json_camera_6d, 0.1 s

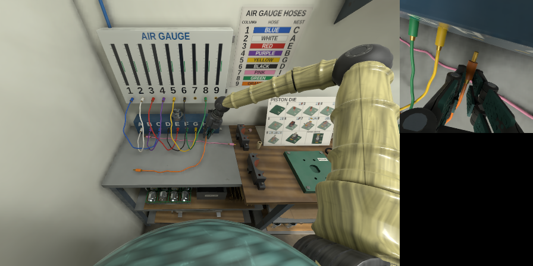R 43 7 907, -33 68 65, 94 23 24, 13. Base. Camera 1563, 0 -72 -70
{"arm": {"position": [0.043, 0.007, 0.907], "rotation": [-0.013, -0.697, 0.717, 0.943, 0.229, 0.240], "gripper": 0.013}, "base": [0.000, 0.000, 0.000]}

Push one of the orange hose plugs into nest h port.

{"arm": {"position": [0.041, 0.008, 0.908], "rotation": [-0.010, -0.699, 0.715, 0.943, 0.231, 0.239], "gripper": 0.000}, "base": [0.000, 0.000, 0.000]}
